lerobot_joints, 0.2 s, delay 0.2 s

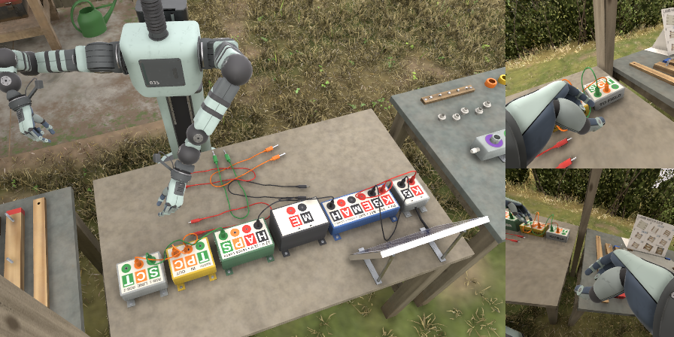R joints 135 109 87 126 83 -19 -47, 350 -369 255, 5 53 -85, 99 -10 0, 14, tips 12 21 104, 13 58 105, 6 36 62, -8 34 55. L joints 123 13 35 100 9 19 20, 591 -5 156, 11 -64 -76, -98 -19 1, 15, tips 12 -20 104, 13 -58 105, 5 -37 63, -9 -34 55. Torso joints 713. Base. Camera 1229 255 1238, -58 3 -81, 6 100 0
{"right_j1.pos": 135.3, "right_j2.pos": 108.6, "right_j3.pos": 87.0, "right_j4.pos": 125.8, "right_j5.pos": 83.0, "right_j6.pos": -18.8, "right_j7.pos": -46.6, "right_grip.pos": 17, "right_thumb_x.pos": 12.4, "right_thumb_y.pos": 20.7, "right_thumb_z.pos": 104.3, "right_index_x.pos": 12.6, "right_index_y.pos": 58.2, "right_index_z.pos": 105.0, "right_middle_x.pos": 5.5, "right_middle_y.pos": 36.3, "right_middle_z.pos": 62.0, "right_ring_x.pos": -8.1, "right_ring_y.pos": 34.2, "right_ring_z.pos": 55.3, "left_j1.pos": 122.9, "left_j2.pos": 12.8, "left_j3.pos": 35.1, "left_j4.pos": 100.3, "left_j5.pos": 8.8, "left_j6.pos": 18.6, "left_j7.pos": 19.6, "left_grip.pos": 18, "left_thumb_x.pos": 12.4, "left_thumb_y.pos": -20.3, "left_thumb_z.pos": 104.4, "left_index_x.pos": 12.7, "left_index_y.pos": -58.1, "left_index_z.pos": 104.9, "left_middle_x.pos": 5.5, "left_middle_y.pos": -36.9, "left_middle_z.pos": 62.7, "left_ring_x.pos": -8.5, "left_ring_y.pos": -33.6, "left_ring_z.pos": 55.3, "t1.pos": 713.3, "forward.pos": 0.0, "left.pos": 0.0, "turn_left.pos": 0.0}

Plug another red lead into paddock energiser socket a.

{"right_j1.pos": 135.4, "right_j2.pos": 108.7, "right_j3.pos": 87.1, "right_j4.pos": 125.9, "right_j5.pos": 83.1, "right_j6.pos": -18.9, "right_j7.pos": -46.5, "right_grip.pos": 18, "right_thumb_x.pos": 12.3, "right_thumb_y.pos": 20.6, "right_thumb_z.pos": 104.3, "right_index_x.pos": 12.6, "right_index_y.pos": 57.7, "right_index_z.pos": 105.0, "right_middle_x.pos": 5.5, "right_middle_y.pos": 36.4, "right_middle_z.pos": 62.3, "right_ring_x.pos": -8.1, "right_ring_y.pos": 34.2, "right_ring_z.pos": 55.4, "left_j1.pos": 118.4, "left_j2.pos": 11.0, "left_j3.pos": 36.3, "left_j4.pos": 99.4, "left_j5.pos": 7.7, "left_j6.pos": 25.5, "left_j7.pos": 22.6, "left_grip.pos": 19, "left_thumb_x.pos": 13.1, "left_thumb_y.pos": -20.5, "left_thumb_z.pos": 104.2, "left_index_x.pos": 12.6, "left_index_y.pos": -58.1, "left_index_z.pos": 104.8, "left_middle_x.pos": 5.4, "left_middle_y.pos": -36.9, "left_middle_z.pos": 62.8, "left_ring_x.pos": -8.6, "left_ring_y.pos": -33.9, "left_ring_z.pos": 54.9, "t1.pos": 713.4, "forward.pos": 0.1, "left.pos": 0.1, "turn_left.pos": 0.0}
